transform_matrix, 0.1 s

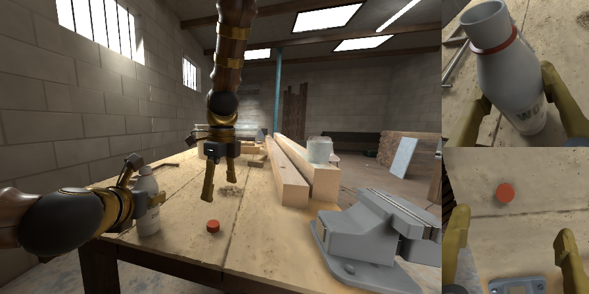R 492 -232 116, 6 -2 -100, 46 -89 5, 100. L 578 -66 89, 82 -46 -34, -49 -87 0, 53. Camera 169 -46 278, 86 -49 -16, -50 -87 1
right matrix: 0.888 0.456 0.057 0.492 0.458 -0.889 -0.022 -0.232 0.041 0.046 -0.998 0.116; gripper: 0.100
left matrix: 0.298 -0.494 0.816 0.578 -0.169 -0.869 -0.465 -0.066 0.939 0.000 -0.343 0.089; gripper: 0.053

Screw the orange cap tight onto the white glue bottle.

right matrix: 0.801 0.598 -0.004 0.494 0.598 -0.801 -0.003 -0.211 -0.005 0.000 -1.000 0.106
left matrix: 0.298 -0.495 0.816 0.578 -0.169 -0.869 -0.465 -0.067 0.940 0.001 -0.342 0.089; gripper: 0.050
